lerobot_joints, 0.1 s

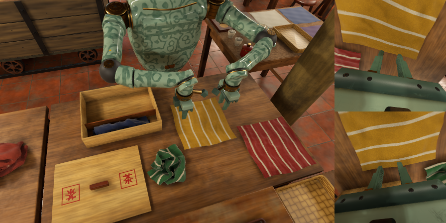R joints 90 19 -86 90 115 -107 16, 504 -44 79, 0 3 -100, 100 -1 0, 36. L joints 87 37 -83 99 115 -110 7, 507 163 78, 0 -1 -100, -100 0 0, 33. Torso joints 269. Base. Camera 1003 -285 813, -57 19 -80, 28 96 3
{"right_j1.pos": 89.7, "right_j2.pos": 18.7, "right_j3.pos": -86.5, "right_j4.pos": 90.5, "right_j5.pos": 114.6, "right_j6.pos": -107.4, "right_j7.pos": 16.1, "right_grip.pos": 33, "left_j1.pos": 87.4, "left_j2.pos": 36.8, "left_j3.pos": -83.4, "left_j4.pos": 99.3, "left_j5.pos": 115.2, "left_j6.pos": -109.7, "left_j7.pos": 7.3, "left_grip.pos": 30, "t1.pos": 269.2, "forward.pos": 0.0, "left.pos": 0.0, "turn_left.pos": 0.0}

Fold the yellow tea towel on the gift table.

{"right_j1.pos": 91.3, "right_j2.pos": 16.8, "right_j3.pos": -86.9, "right_j4.pos": 86.4, "right_j5.pos": 116.3, "right_j6.pos": -109.4, "right_j7.pos": 15.0, "right_grip.pos": 33, "left_j1.pos": 88.4, "left_j2.pos": 35.8, "left_j3.pos": -83.0, "left_j4.pos": 96.3, "left_j5.pos": 116.5, "left_j6.pos": -110.5, "left_j7.pos": 5.7, "left_grip.pos": 33, "t1.pos": 269.2, "forward.pos": 0.0, "left.pos": 0.0, "turn_left.pos": 0.0}
